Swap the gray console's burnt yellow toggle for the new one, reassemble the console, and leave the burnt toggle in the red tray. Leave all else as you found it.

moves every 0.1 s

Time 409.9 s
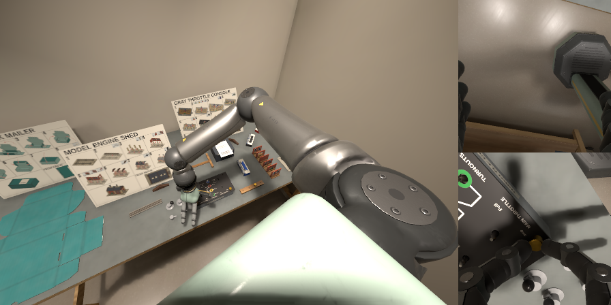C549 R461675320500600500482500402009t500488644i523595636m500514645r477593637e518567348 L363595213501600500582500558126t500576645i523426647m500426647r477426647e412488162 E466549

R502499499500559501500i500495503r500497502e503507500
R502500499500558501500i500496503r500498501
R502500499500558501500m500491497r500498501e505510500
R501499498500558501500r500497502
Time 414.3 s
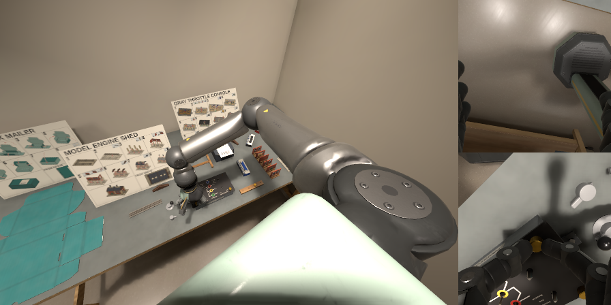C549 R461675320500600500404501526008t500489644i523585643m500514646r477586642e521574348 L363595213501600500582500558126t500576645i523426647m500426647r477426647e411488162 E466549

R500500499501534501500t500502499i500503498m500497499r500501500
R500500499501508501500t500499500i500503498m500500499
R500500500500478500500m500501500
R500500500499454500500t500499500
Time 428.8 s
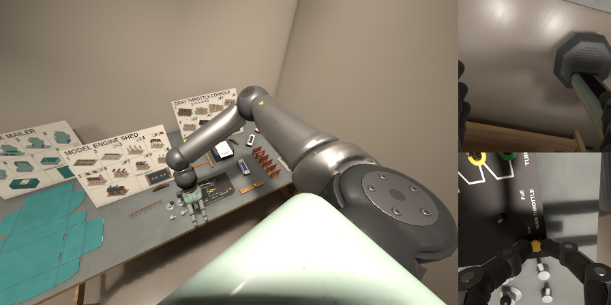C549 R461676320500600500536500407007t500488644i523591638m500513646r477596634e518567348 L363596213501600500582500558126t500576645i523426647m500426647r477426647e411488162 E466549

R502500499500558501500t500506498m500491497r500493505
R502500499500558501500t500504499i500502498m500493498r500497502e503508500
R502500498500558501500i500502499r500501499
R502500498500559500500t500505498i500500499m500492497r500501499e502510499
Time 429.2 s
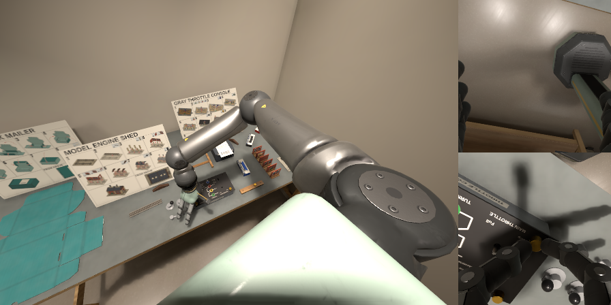C549 R461675320500600500442500419008t500488645i523591639m500513647r477591639e520570348 L363595213501600500582500558126t500576645i523426647m500426647r477426647e412488162 E466549

R502501498500559500500
R501501498500558501500
R501500498500557501500i500499501r500498501e500504499
R501500498500559501500e497499499
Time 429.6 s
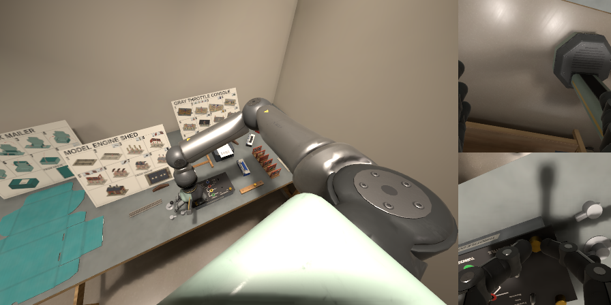C549 R461675320500600500400500494008t500488644i523590639m500513647r477591638e521574348 L363595213501600500582500558126t500576645i523426647m500426647r477426647e412488162 E466549

R501501498501554500500t500504499i500499501m500494498
R501500498500534500500t500501500m500498500r500501500
R501500498500507501500t500499500i500500499m500501500r500502499
R501500499500477500500i500501499
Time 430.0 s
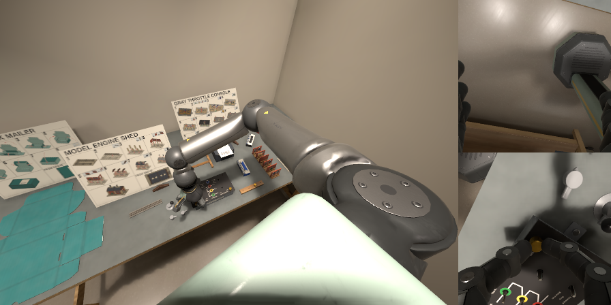C549 R461675320500600500410500544009t500488645i523589640m500514647r477591639e522576347 L363595213501600500582500558126t500576645i523426647m500426647r477426647e411488162 E466549

R501500500500453500500t500498500e495489501
R501500501499443500500m500500499
R501499501500441499500t500497500m500502500
R501499501500441499500e492484500
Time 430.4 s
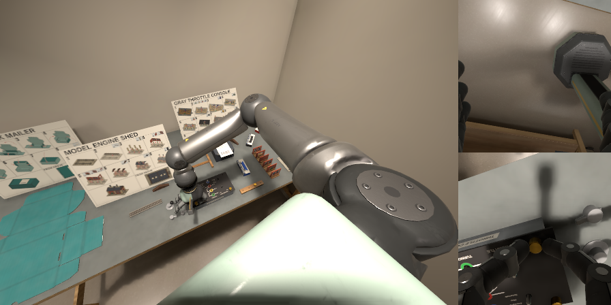C549 R461675320500600500406500467013t500485645i523590639m500516646r477591638e520571348 L363595213501600500582500558126t500576645i523426647m500426647r477426647e412488162 E466549

R501499501500441500500t500498499
R501499500499442500500t500499500i500501499m500501500
R501499500499442499500t500498500i500507496m500499500r500506496
R501499501500442500500i500509493m500499500r500508494e491485498
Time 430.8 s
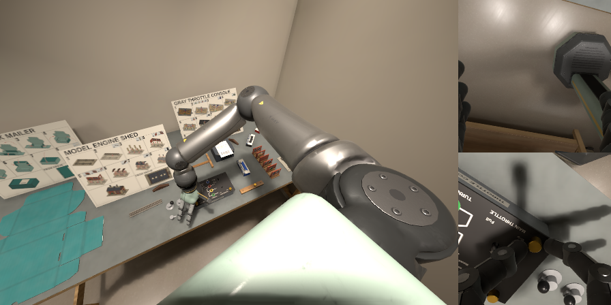C549 R461675320500600500467500406016t500484644i523591638m500517647r477592638e517565348 L363595213501600500582500558126t500576645i523426647m500426647r477426647e412488162 E466549

R501500500500442500500i500509493r500509493
R500499500500441500500i500505495
R501499501500441499500i500507494e488484497
R501499500500442499500i500508493r500503497
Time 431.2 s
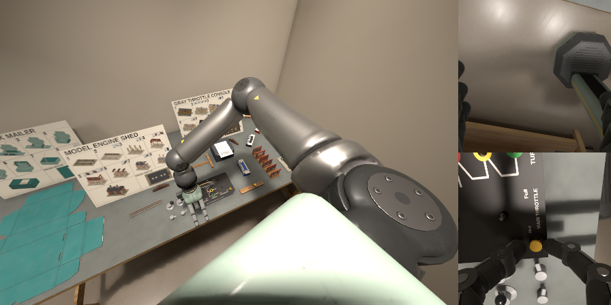C549 R461676320500600500542500409016t500482645i523597634m500516647r477600632e513559346 L363595213501600500582500558126t500576645i523426647m500426647r477426647e411488162 E466549

R501499500500442500500t500501500i500505495m500498500
R501499500500441500500t500504500m500494500e494493497
R501499500500445499500
R501499499500466500500t500504500m500499499e498499499
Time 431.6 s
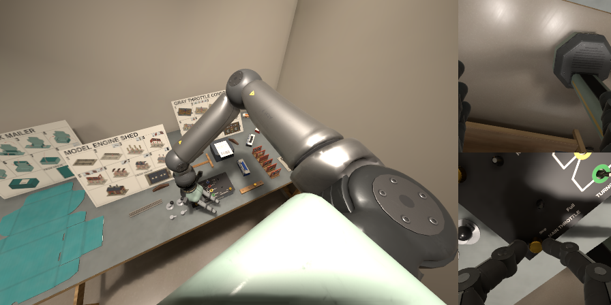C549 R461675320500600500597500475014t500484645i523600632m500515647r477600632e509553345 L363595213501600500582500558126t500576645i523426647m500426647r477426647e412488162 E466549

R500500499500493500500t500504500m500500499e505509503
R501500500500523500500t500504500
R502500500500547501500t500504500
R502500500500557501500t500501499m500493498
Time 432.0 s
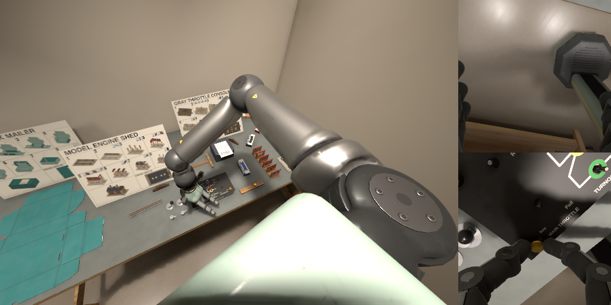C549 R461675320500600500591500459010t500488645i523598633m500516647r477599632e513559346 L363595213501600500582500558126t500576645i523426647m500426647r477426647e412488162 E466549

R502500499500558501500t500504498i500502498m500488496r500501499
R503500499501558501500t500506497i500498502m500484494r500497503
R502500499500559500500t500507497i500495504m500486495r500494505
R502500499500558500500t500508497i500495504m500487495r500493505e507514501
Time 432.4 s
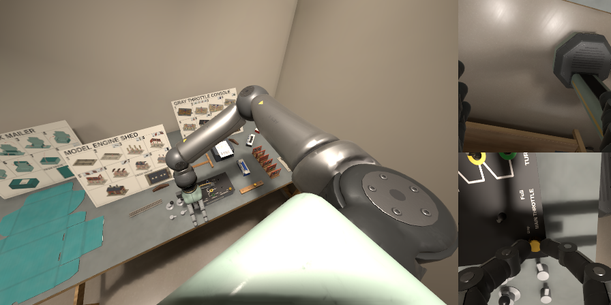C549 R461675320500600500526500404008t500487645i523595635m500513646r477597635e517567348 L363595213501600500582500558126t500576645i523426647m500426647r477426647e411488162 E466549

R502500499500559501500i500495504r500494505
R502500499500558501500i500496503r500495503e503507500
R502500499500557500500i500497502r500495503
R502500499500558500500
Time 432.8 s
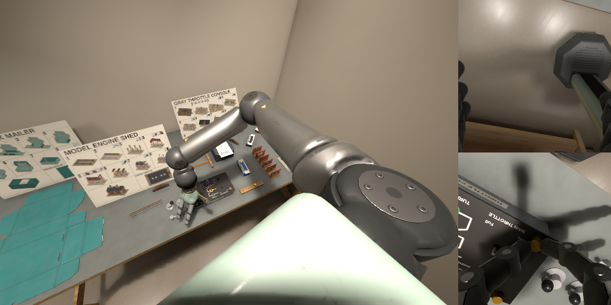C549 R461675320500600500441500419008t500488645i523590639m500513646r477589640e520571348 L363595213501600500582500558126t500576645i523426647m500426647r477426647e412488162 E466549

R502500498500558501500t500507497m500491496r500495503e505513499
R502500498501558501500
R501500498500559501500t500506498m500492497e498501499
R501500498500558501500t500505498i500501499m500493497r500500499
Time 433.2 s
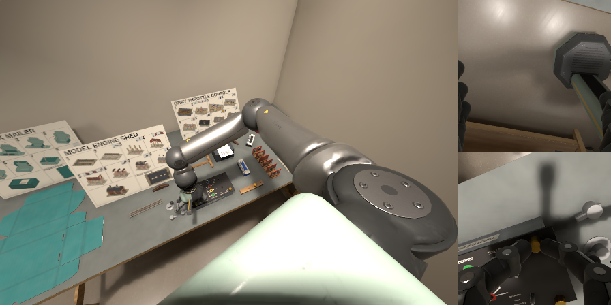C549 R461675320500600500400500494008t500488644i523589640m500513646r477585642e521574347 L363595213501600500582500558126t500576645i523426647m500426647r477426647e411488162 E466549

R501500498500554500500e498502499
R501500498500534500500i500502498r500503498
Ri500500499
R501500499
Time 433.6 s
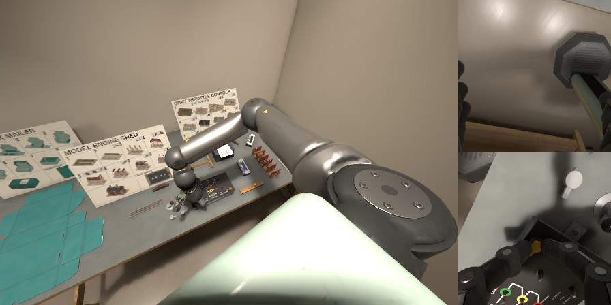C549 R461675320501600500411500545008t500488644i523590639m500514646r477587640e521575347 L363595213501600500582500558126t500576645i523426647m500426647r477426647e412488162 E466549

Ri500498501r500501499
Rt500504499i500499501m500494498
Rt500501500i500500501m500498500
R501500499500497501500t500499500i500501500m500501500r500500501
R501500499500476500500r500500501
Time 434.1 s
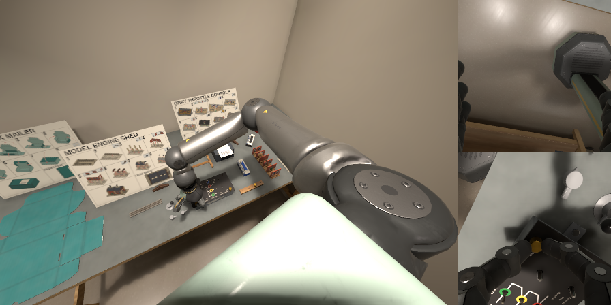C549 R461675320500600500410500543010t500487645i523590639m500514647r477588640e521575347 L363595213501600500582500558126t500576645i523426647m500426647r477426647e411488162 E466549

R501500500500453500500t500499500m500501500e495488501
R501499501500443500500t500498500
R501499502500441499500t500497500m500502500r500499500
R501499501499442499500e491485499
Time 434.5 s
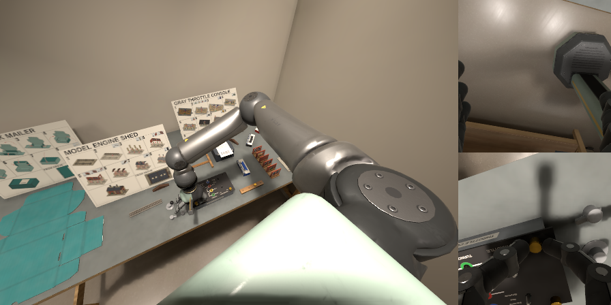C549 R461675320500600500403500477012t500486645i523590639m500515647r477588641e519570348 L363595213501600500582500558126t500576645i523426647m500426647r477426647e412488162 E466549

R501499501499442500500m500501500
R501499501500441500500t500499500i500501499r500502498
R501500500500441500500t500498500i500507495r500509494e491487498
R501499500500442499500i500510493r500511492
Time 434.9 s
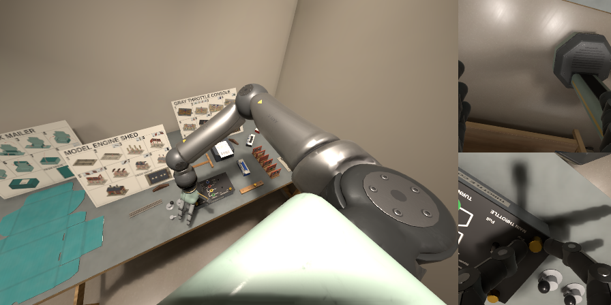C549 R461676320500600500467500406016t500483645i523591638m500517647r477589639e516563347 L363595213501600500582500558126t500576645i523426647m500426647r477426647e412488162 E466549

R501499501500442499500i500510492r500512492
R500499501500442500500i500507494r500508494e490484497
R500499500500442500500r500505496
R501499500500442499500r500502498
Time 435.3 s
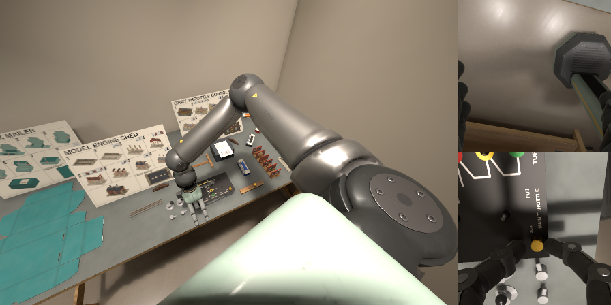C549 R461675320500600500552500415017t500482645i523601630m500517647r477600631e512556346 L363595213501600500582500558126t500576645i523426647m500426647r477426647e412488162 E466549

R501499500500442499500t500501500
R501499500500442500500t500505500i500501499e498497499
R501499499500446500500
R502500499500466500500e500502500
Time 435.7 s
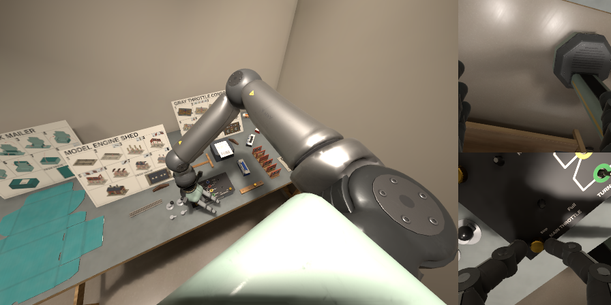C549 R461676320500600500599500484015t500485645i523602629m500517647r477599632e509553345 L363595213501600500582500558126t500576645i523426647m500426647r477426647e412488162 E466549

R501500499500492500500t500505500e504510502
R502500500500523500500t500505500
R502499500500547500500
R502499500500557501500t500501499m500496499
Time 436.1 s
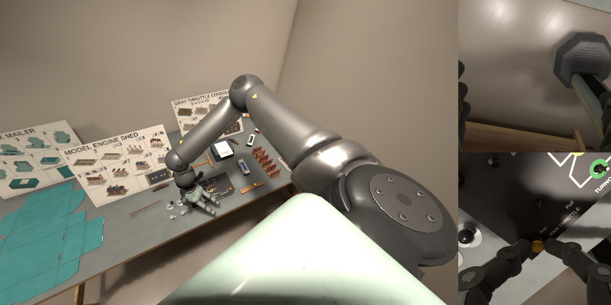C549 R461675320500600500591500459011t500488645i523602629m500517647r477600632e513558346 L363595213501600500582500558126t500576645i523426647m500426647r477426647e412488162 E466549

R502500499500558501500t500504498i500497503m500491497r500501499
R503500499500559501500t500507496i500494505m500487495r500498502
R503500499500559501500t500508496m500488495r500494504
R502500499500558500500t500506498i500494505m500493498r500494505e507514501
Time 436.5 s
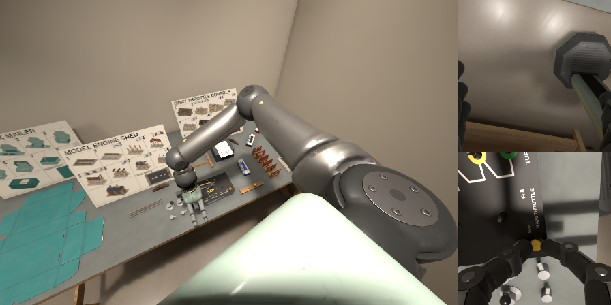C549 R461675320499600500526500403007t500489644i523598633m500513646r477597634e518566348 L363595213501600500582500558126t500576645i523426647m500426647r477426647e412488162 E466549

R502500499500559500500i500494505m500495499r500496503
R502501499500558500500i500493505r500496503e503508500
R502501498500558501500i500496503r500500499
R502501498500558501500e503511499
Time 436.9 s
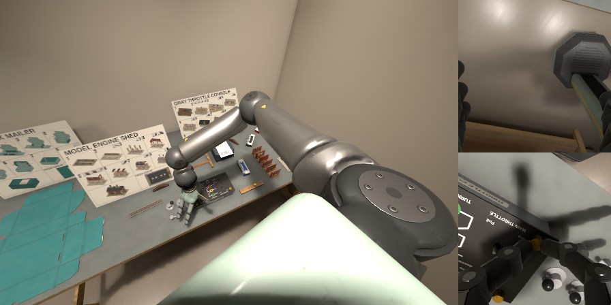C549 R461675320500600500451500413006t500489644i523592638m500513646r477591639e520571348 L363595213501600500582500558126t500576645i523426647m500426647r477426647e411488162 E466549

R501501498500558500500i500499501
R501501497500558500500e501512498
R501501497500558501500i500500499e499503499
R501501498500558501500i500502498
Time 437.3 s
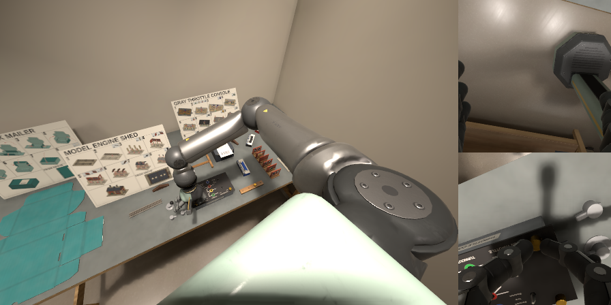C549 R461675320500600500400500495006t500489645i523591639m500513646r477590639e521574348 L363595213501600500582500558126t500576645i523426647m500426647r477426647e411488162 E466549

R500501498500554501500i500502499e502508499
R500501498500534501500i500498501
R500501499500511500500
Rt500504498i500499500
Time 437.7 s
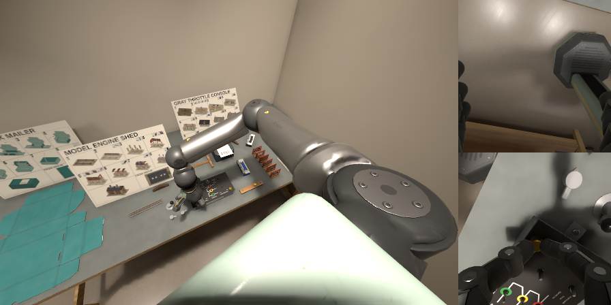C549 R461675320500600500411500545005t500490644i523590639m500513646r477590639e522576348 L363595213501600500582500558126t500576645i523426647m500426647r477426647e411488162 E466549

Ri500499500
Rt500503499m500496499r500504497
Rt500501500m500499500r500501499
Rt500499500m500501500r500501500
hold
Rt500499500m500501500r500502499
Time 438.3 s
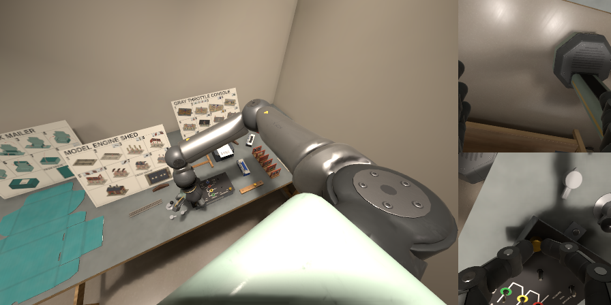C549 R461675320500600500411501545007t500489644i523588639m500514646r477589640e522576348 L363595213501600500582500558126t500576645i523426647m500426647r477426647e411488162 E466549

R501501499t500499500m500501500
R501501499t500496500m500504500r500499500
Rt500489500i500505497m500508500r500504497
Rt500487500i500508495m500509500r500509493
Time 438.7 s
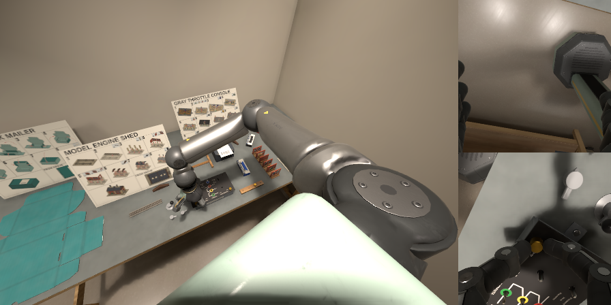C549 R461675320500600500411501545014t500486644i523589639m500517646r477588641e522576347 L363595213501600500582500558126t500576645i523426647m500426647r477426647e412488162 E466549

Rt500490501i500509494m500505501r500509493
Rt500496501i500508494m500501501r500506495
Ri500507495m500498501r500510492
Rt500501500i500505496
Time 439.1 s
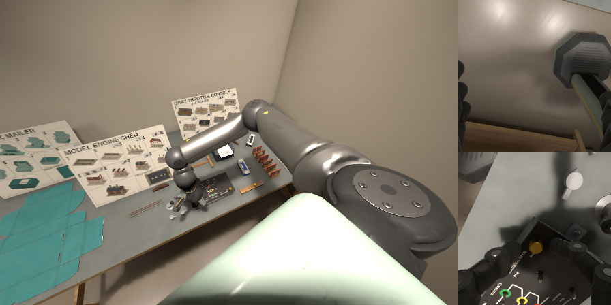C549 R461675319500600500410501545027t500477645i523599632m500522647r477593637e522576347 L363595213501600500582500558126t500576645i523426647m500426647r477426647e412488162 E466549

Rm500498500
Ri500501499r500504496
R502498500r500502498
R506489502500495500500r500502498e503485504
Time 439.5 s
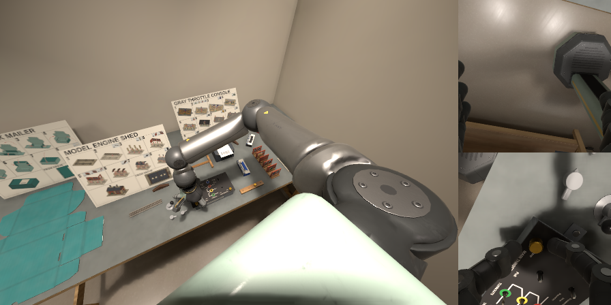C549 R461675319500600500410500544025t500478645i523602630m500520647r477600632e522576347 L363595213501600500582500558126t500576645i523426647m500426647r477426647e412488162 E466549

R513481505500488500500r500504496e508474507
R527484510500475500500e522477509
R540493515500463500500e537483510
R547498518500457500500e543487508
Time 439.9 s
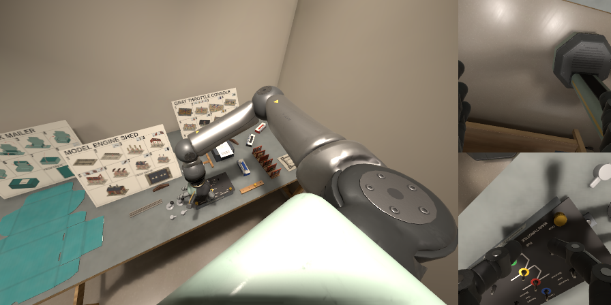C549 R470670323500600500402500518025t500478645i523602629m500520647r477600631e532566351 L363595213501600500582499558126t500576645i523426647m500426647r477426647e412488162 E466549

R547499518499455499500
R546499517499455499500
R545500517500456499500
R546500517500455499500
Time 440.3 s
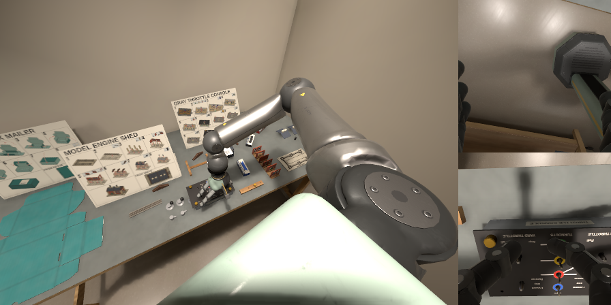C549 R489669331500600500412500453025t500478645i523602629m500520647r477600631e551562352 L363595213501600500582500558126t500576645i523426647m500426647r477426647e411488162 E466549

R546499517499455499500
R546499518499456500500
R546500517500456500500
R546500517500456499500
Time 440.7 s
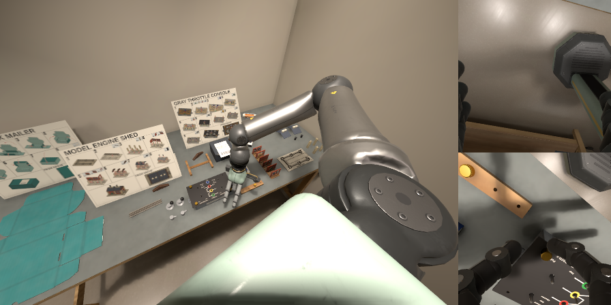C549 R509669339500600500461499408025t500478645i523602629m500520647r477600631e573559348 L363595213501600500582499558126t500576645i523426647m500426647r477426647e411488162 E466549

R545500516500456499500
R542504515499457499500e541507480
R539509514499461499500
R528515510500474500500
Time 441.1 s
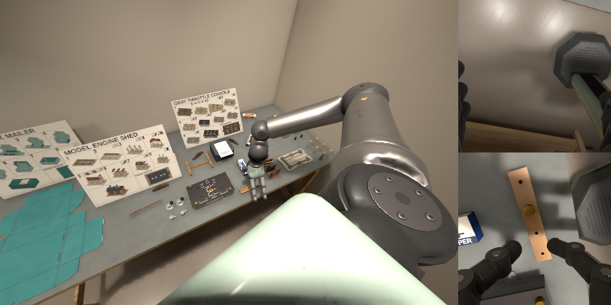C549 R529671347500600499531499405025t500478645i523602629m500520647r477600631e590561340 L363595213501600500582500558126t500576645i523426647m500426647r477426647e411488162 E466549

R514518505501486500500
R505513501
hold
R500499499500500500500
